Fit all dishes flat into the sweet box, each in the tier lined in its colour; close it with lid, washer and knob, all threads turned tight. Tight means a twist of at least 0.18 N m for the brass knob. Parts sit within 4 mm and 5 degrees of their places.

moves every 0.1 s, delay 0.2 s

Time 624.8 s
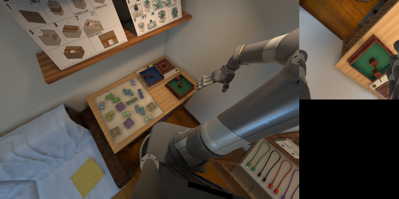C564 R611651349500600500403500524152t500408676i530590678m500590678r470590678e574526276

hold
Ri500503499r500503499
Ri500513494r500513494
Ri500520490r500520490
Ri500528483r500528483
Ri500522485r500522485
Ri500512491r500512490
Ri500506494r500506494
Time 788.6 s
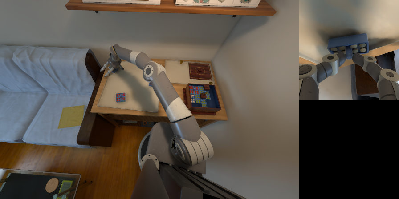C564 R410683430460586531433495426011t500482676i530624657m500515679r470620661e505603339

R500498499t500521489i500493506m500466482r500496503
R500492499i500492507m500468483r500494504
R503486498500502500500t500520491i500492506r500495503
R508484495500506500500i500492506r500497502
R515484491500511500500i500493505
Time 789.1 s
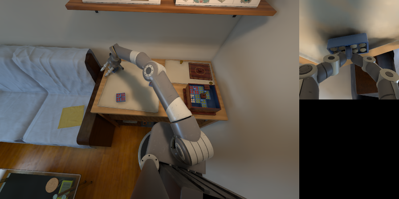C564 R410682430460586531433495426007t500483675i530617663m500513677r470610669e506600339

R523487485500516500500
R527490480500519500500e507447485
R531492479499522500500e495446475
R534492477499525499500i500501499r500503498e487449468
R538492475499527499500
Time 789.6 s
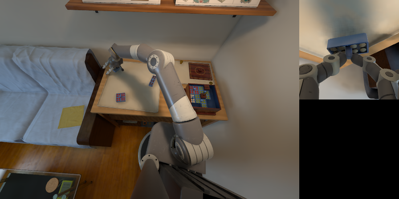C564 R421675423469586541415495447007t500483675i530606671m500513677r470605672e510575333

R541491473500530499500
R544491471500533499500
R547491468499536499500
R551491466499539499500
R554490465499541499500
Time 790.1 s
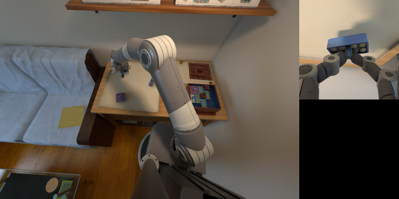C564 R445670409495586551400494500007t500483675i530603674m500513677r470605672e503553313

R554490464499541498500
R554491464499541498500
R554491465499541499500
R555491465499542499500
R556491466499542498500
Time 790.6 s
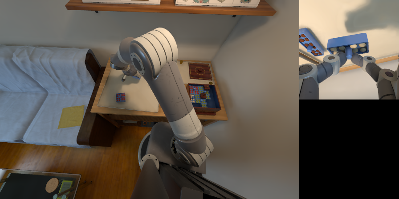C564 R476665390531586540428494569007t500483675i530602674m500513677r470605672e502543301

R555491466499541499500
R556491466499542499500
R557491466498542499500
R557491467498541499500
R558491467499541500500
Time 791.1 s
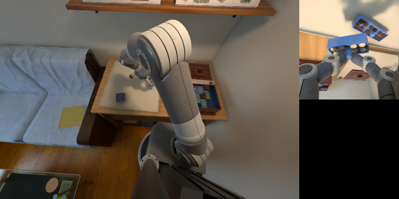C564 R507660371550586507497494600007t500483675i530602674m500513677r470605672e509538298

R558491466499542500500
R559491466499542500500
R559491467499541500500
R559492466499541500500
R559493466499541500500
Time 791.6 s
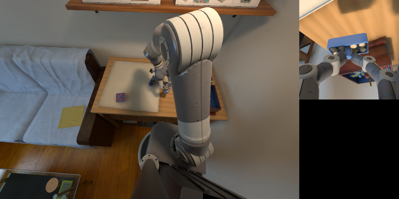C564 R540655352540587469569494572007t500483675i530602674m500513677r470605672e524532297

R559494466499540500500
R560495466499540500500
R558497467499538500500
R550499471499533500500
R539501477500526499500
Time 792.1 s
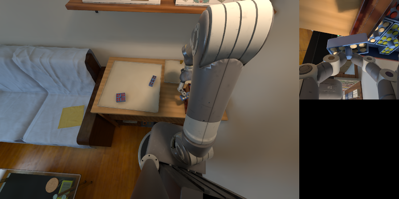C564 R572652333506586450600495503007t500483675i530602674m500513677r470605672e540530297

R524503486500516499500
R511505493500507499500
R504503498500502499500
hold
hold
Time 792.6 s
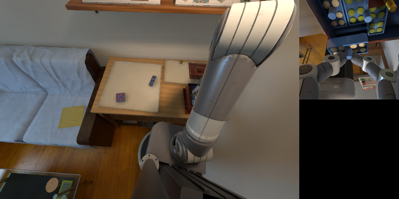C564 R586653324489586451595495469007t500483675i530602674m500513677r470606672e546531299

hold
R499500500499500500500
hold
R500501500
R501502499499500499500
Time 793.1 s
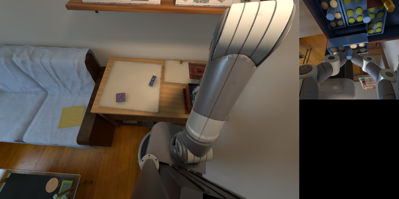C564 R586653324489586450595494469007t500483675i530602674m500513677r470606672e546531299

R501507499
R500512500
R499516500
R500518500
R500518500
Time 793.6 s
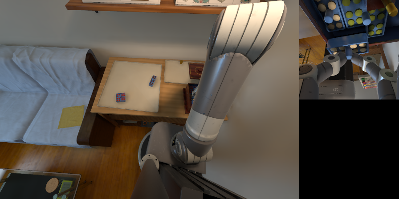C564 R587657324489586449595493469007t500483675i530602674m500513677r470606672e546533303

R500516500
R500512500
R500507499
hold
R500500500
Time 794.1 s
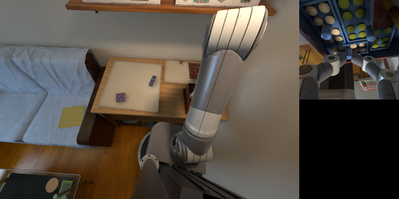C564 R587666324489585449595493469007t500483675i530602674m500513677r470606672e546537308

hold
hold
Rt500510496i500503498m500484493r500501499
Rt500499500i500501500m500499500r500501500
Rt500498500m500501500r500501500
Rt500497500m500502500
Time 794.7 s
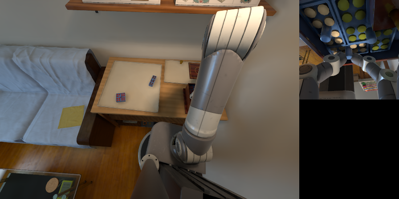C564 R587666324489586450595493469007t500483675i530602674m500514677r470604673e546537308

hold
Rm500502500r500501499
R500498500t500499500i500503498m500502500r500504497
R500494500t500499500
R500490500t500497500i500510493m500504500r500511493
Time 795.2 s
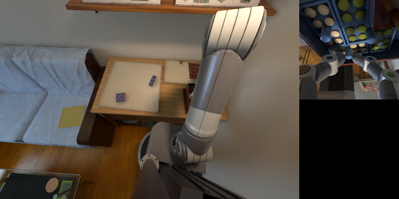C564 R587666324489586450595493469013t500480675i530603673m500516678r470605672e546537308

R499487500t500496501i500514490m500504500r500510493
R491486501501498500500i500513490m500504500r500515489
R478487503502495500500i500512491r500510492
R463490506503492499500i500508494
R448494510505489499500t500499500r500506494
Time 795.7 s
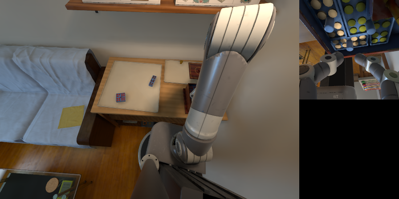C564 R584660324490586450595494470022t500477675i530617663m500522678r470614666e544532301

R437497511506487499500t500499500i500502498r500507494
R433500511506486499500
R433503511507485500500i500503497
R433505511507485501500
R433506511507486501500i500504496
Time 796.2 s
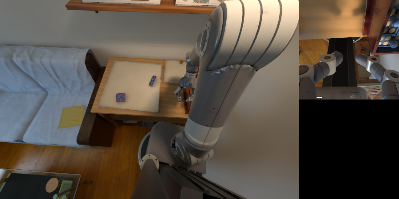C564 R553658330503591459600493493023t500476676i530622660m500522678r470624657e534526288

R432508512507486501500
R433510512507486502500i500504496
R433511511507486502500i500503497
R432511511507486503500
R433511512507486503500
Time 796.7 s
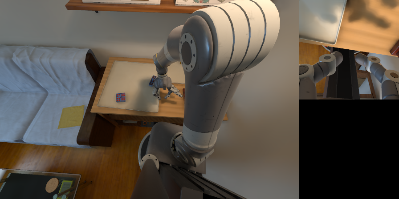C564 R516662336512596473598493520023t500476676i530622660m500522678r470625657e523528286

R434511512507485503500e471511504
R433512512507485504500e470513504
R433512512507486505500i500503497
R434511513506486505500
R435511513506486505500
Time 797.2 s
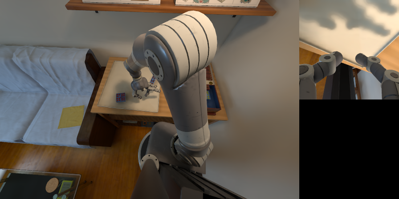C564 R479669342513598488589494546023t500476676i530621660m500522678r470625657e507534289

R435511514506486505500i500503497
R440510513506487505500
R450510511505489504500
R465508508504492504500i500503497
R481506506502495503500
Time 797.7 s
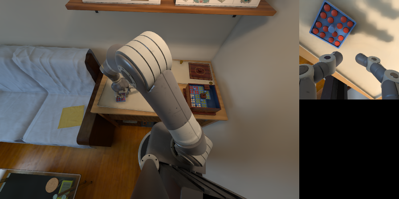C564 R444674348507600501575494566023t500476676i530619662m500522678r470625657e492545292

R493504504i500503497
Ri500503497
R500500501
hold
hold
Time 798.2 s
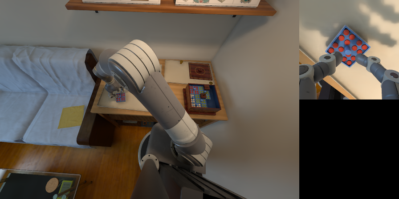C564 R436677349504600503570495571023t500476676i530617664m500522678r470625657e490547293

Ri500506495
hold
R501502500
R501506500i500505496
R501512500i500505496
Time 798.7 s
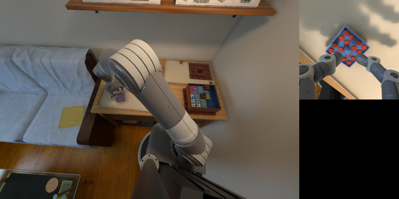C564 R436677350504600503570495571023t500476676i530618663m500522678r470625657e490547294

R502516500501499501500t500504500i500506495m500497500
R502514500m500496500
R501508500500500500500t500505500m500496500
R500503499t500499500m500496500
Rt500499500m500496500
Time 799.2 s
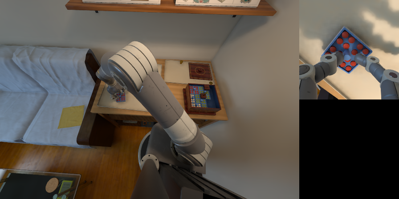C564 R437683350503600504570495571017t500479676i530624658m500519678r470625657e488550295

R500500500m500496500
Rm500496500
Rm500496500
Rm500496500
R500499500t500507498i500499501m500489496r500497502
R501491500t500516494i500495504m500478489r500493506
R503481499500501500500t500523490i500492507m500469482r500493506
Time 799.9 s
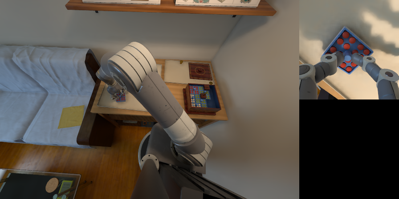C564 R437684350504600504570495571012t500478676i530624657m500513678r470625657e488550295

R513475497500504500500i500492506r500492506
R527475496500507500500t500522491i500492506m500469483r500492506
R544477495500512500500i500492506r500492506
R557478493500516500500i500492505r500492505
R564480491500518500500t500521491i500492505r500492505
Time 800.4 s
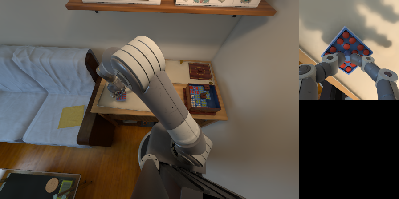C564 R445673349503600504576495565007t500481675i530614666m500511677r470614666e498540290

R567481491500519499500i500492505r500492505
R568482490499519499500i500492505r500492505
R567483491499519499500i500493504r500492504
R568483491499520499500
R568483491499520499500
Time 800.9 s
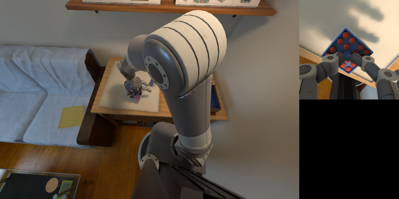C564 R480663344504600503593495536007t500481675i530602673m500511677r470602673e518526279

R569483491499519499500i500498500r500497501
R569483491500519499500
R568483491500519499500i500498501
R568484491499519498500i500497501
R568484492499519498500
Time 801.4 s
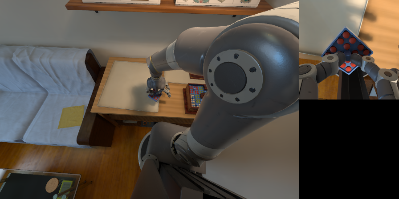C564 R517654339504600501600496499007t500481675i530597675m500511677r470595676e538520265

R569484492499519499500
R569485491499519499500
R569486491500520499500
R569487492500520498500
R569489492499519498500
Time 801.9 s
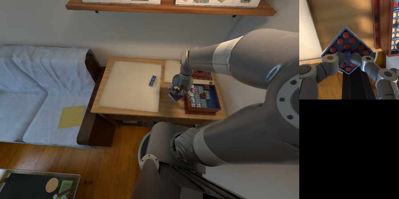C564 R551646334504600499595496468007t500481675i530594676m500511677r470595676e548519256

R569492492499519499500
R569496492499519499500
R569503491499519498500
R566510492500518498500e494504545
R558517493500516499500e495508553
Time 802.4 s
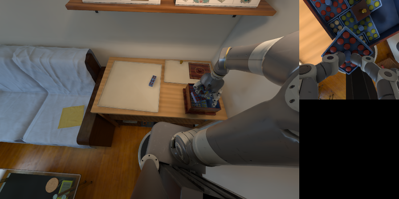C564 R591642329503600497574496433007t500481675i530594676m500511677r470595676e550519261

R548521495500513498500
R531521496500508498500
R516517498500504499500
R506510499
hold
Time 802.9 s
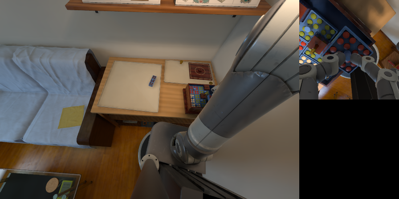C564 R615651326502600495557495418007t500481675i530594676m500511677r470595676e549523282

hold
hold
R500500500500499499500
hold
R500500499500499500500
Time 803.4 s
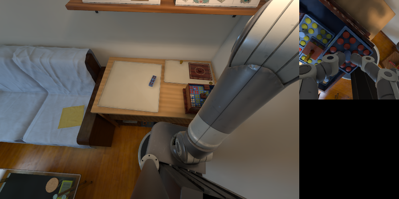C564 R617654326503600495556494417007t500481675i530594676m500511677r470595676e550524285

R500501499500498500500
R500506500
R500512500
R500516500
R500517500
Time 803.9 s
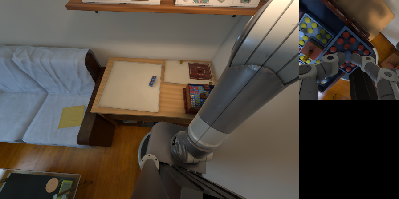C564 R617656326504600495558494418007t500481675i530594676m500511677r470595676e550525287

R500517499
R500516499
R500512500
R500507500
hold
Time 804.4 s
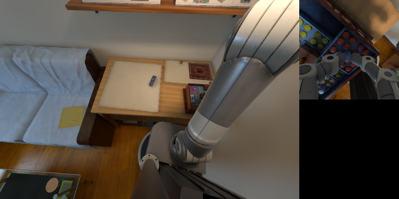C564 R617665325504600495557494418007t500481675i530594676m500511677r470595676e552528294

hold
hold
Rt500511496m500484493
R500500500t500499500m500499500
Rt500498500m500501500
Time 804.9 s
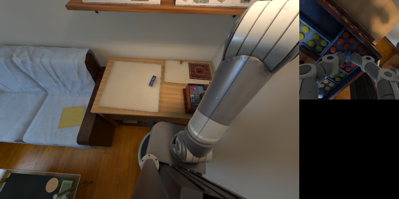C564 R617666325504600495558494418008t500481675i530594676m500512677r470595676e552529294

Rt500497500m500502500
hold
Rm500501500
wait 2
R500495500t500496500i500510495m500507500r500510495
R500486500i500517491r500519489
R497478502500499500500t500497500i500517491m500507500r500520488
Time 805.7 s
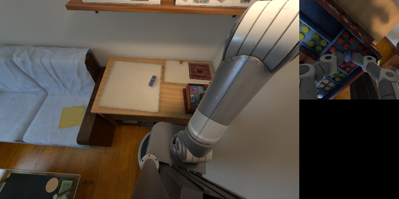C564 R617666325504600495558494418014t500477675i530595676m500515678r470595676e552528294

R491472505500496500500t500500501i500516490r500518488
R480471512500490500500t500501500i500514490r500512492
R467475521500482500500i500511491r500508494
R455484529500476500500i500507494r500504497
R447493535499472500500r500502498
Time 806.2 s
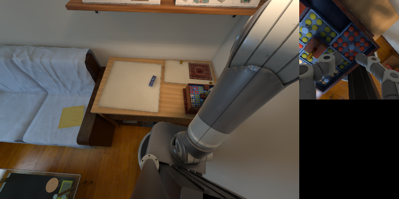C564 R611653329504600496566494425024t500475676i530620661m500522678r470622660e547523280

R443500537499470501500
R442505537500470501500r500502498
R442509536500470501500r500503497
R442512536500470501500
R443515536500470501500
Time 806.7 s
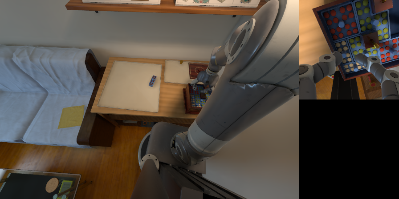C564 R581651348506600498595494471024t500475676i530624657m500522678r470622659e541523280

R443517537501470501500
R443519537501470501500
R442520536500470501500
R443520536500470501500
R443520537501470501500
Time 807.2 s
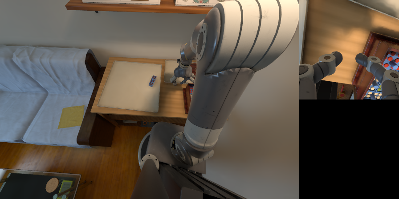C564 R549660368506600501596494528024t500475676i530624657m500522678r470622659e531529294

R444520537501470501500
R444520537501470501500e480524529
R449519534501473501500
R456517528501477501500
R469514520501483501500
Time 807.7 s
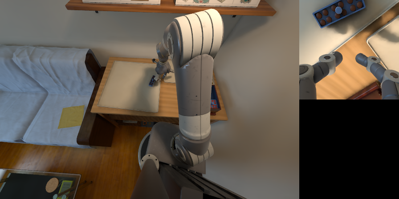C564 R518671387505600503565494576024t500475676i530624657m500522678r470622659e520541309

R484511512501491501500
R494507506501497501500
R500503502500499501500
hold
hold
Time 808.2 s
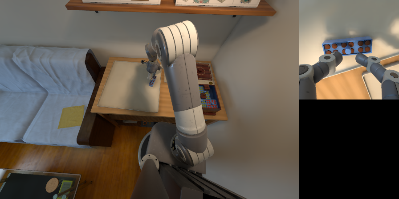C564 R506677395503600504547495588024t500475676i530624657m500522678r470622659e518547315

R500500500
R500502500
R501504500
R502509500
R502515500501500501500
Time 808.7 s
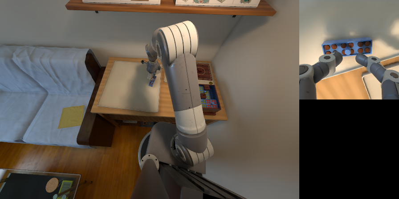C564 R506677395503600504547495588024t500475676i530624657m500522678r470622659e518548315

R501516500t500504500m500495500r500503498
R501512500
R500506500t500504500m500495500
Rt500504500m500495500
Rt500504500m500495500
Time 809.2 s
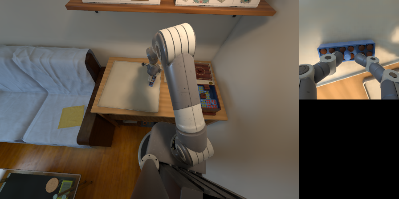C564 R507684395502600505547495588017t500478676i530624657m500519678r470624658e518550318

Rt500504500m500495500
Rt500499500m500499500
Rt500507497i500498502m500487494r500497503
Rt500515493i500493506m500475487r500493506
R501495499t500522490m500467482r500493506
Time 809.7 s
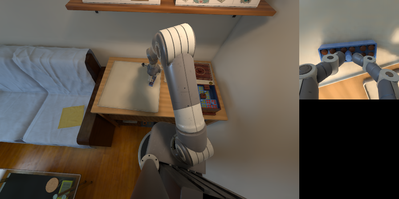C564 R506684395502600505547495588010t500481676i530624657m500514678r470624657e518550318

R503485498i500492506m500469483r500492506
R512476495i500492506r500492506
R525472490500499500500i500492506r500492506
R540471485500497500500i500492505r500492505
R553471480500496500500i500492505r500492505
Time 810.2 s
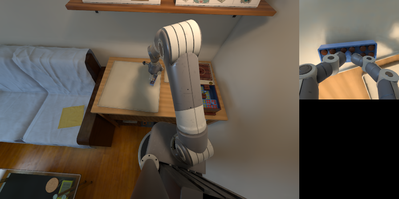C564 R512675393502600505547494588007t500482675i530612667m500513677r470613667e522544313

R561472477499496500500i500493504r500492505
R563472476499495500500i500492504r500492505
R563473476499495500500r500492504
R564473475499496499500i500494503r500495502
R564473475499496499500i500494503r500497501
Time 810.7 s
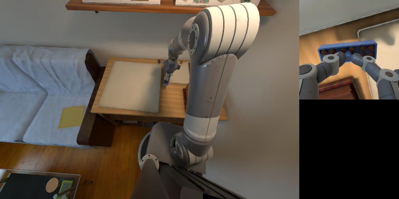C564 R544660381501600506539494592007t500482675i530601674m500513677r470600674e538531298

R564473476499496500500r500496501
R564475476500496500500
R564477476500496499500
R564480475499495499500
R564484476499495499500
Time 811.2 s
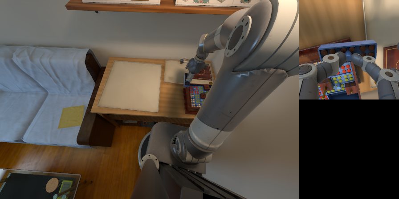C564 R579646367501600506531494595007t500482675i530595676m500513677r470594676e550524285

R564490476499496500500
R562498476499496500500
R558509478500496499500
R549520482500497499500
R535525486500498499500
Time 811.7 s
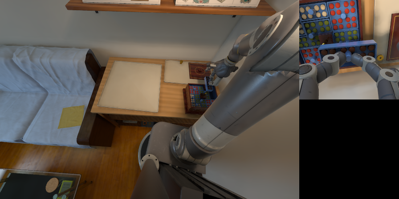C564 R613643354500600506523494597007t500482675i530595676m500513677r470594676e559525284

R519525492500499499500
R507518497
R501508499
R500501500
hold
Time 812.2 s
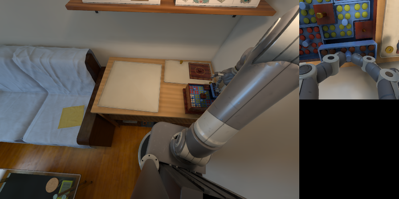C564 R624654350501600505521495598007t500482675i530595676m500513677r470594676e565529289

hold
hold
R500501500
R501504500
R501510500
R500514500
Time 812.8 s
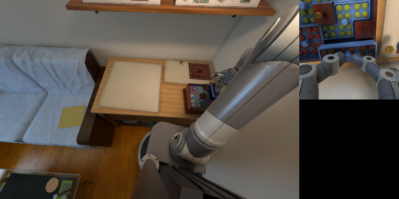C564 R624654351501600506521494598007t500482675i530595676m500513677r470594676e565529290

R499516501e502506511
R499517501
R499517500
R501515499500500500500
R501510499
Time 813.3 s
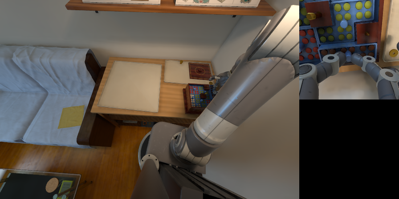C564 R624663351501600505521494598007t500482675i530595676m500513677r470594676e567532295

R500505500
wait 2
R500500500
hold
Rt500516493m500477489
Rt500505498m500492497
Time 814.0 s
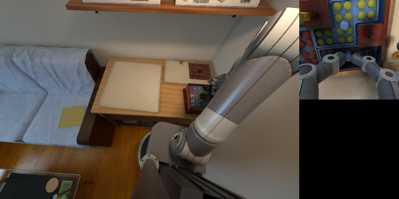C564 R624666351501600505521495598009t500482675i530595676m500514677r470594676e568533296

Rt500499500m500501500
Rt500498500m500502500
Rt500498500
hold
Rt500499500i500502499m500501500r500502499
R500497500t500499500
R500493500
R500487500
R500483500i500514492m500502500r500515493
R500485500i500517490r500520489
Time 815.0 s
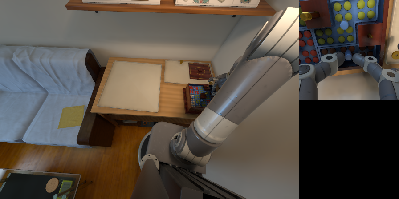C564 R624664351501600505521495598014t500479675i530596676m500517678r470596675e567532295

R500491500i500516490m500502500
R500496500t500499501i500515490r500515489
R500499500i500512491r500511491
Ri500509493m500501500r500508493
Rr500504496
